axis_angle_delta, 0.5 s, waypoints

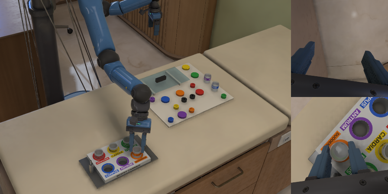R 140 -875 840, -20 -46 -87, -92 39 0, 35. L 529 67 816, 0 0 -100, 0 100 0, 94. Base. Camera -171 -1821 1925, 26 73 -63, 95 -30 4

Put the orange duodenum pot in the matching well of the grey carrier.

right position: 0.0 0.0 -0.8; gripper: 4.8
left position: 0.0 0.0 0.0
base: 0.0 0.0 0.0
